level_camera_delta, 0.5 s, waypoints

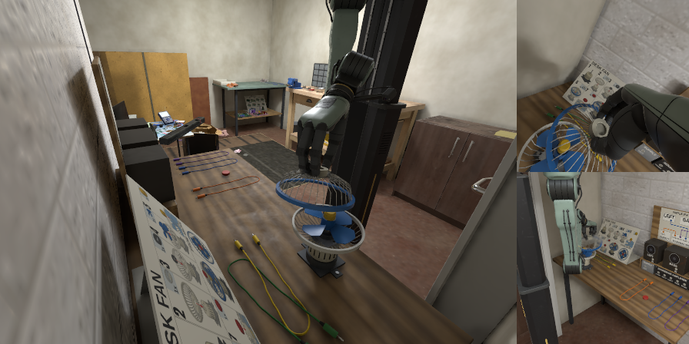R 146 233 487, -7 98 -20, -74 -19 -65, 35, tips 20 26 148, 31 81 150, 8 81 149, -14 52 67. Camera 1301, 1 46 89, 100 -3 0

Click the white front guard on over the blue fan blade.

R538546473523498492485t501529492i498485496m500486495r500500500
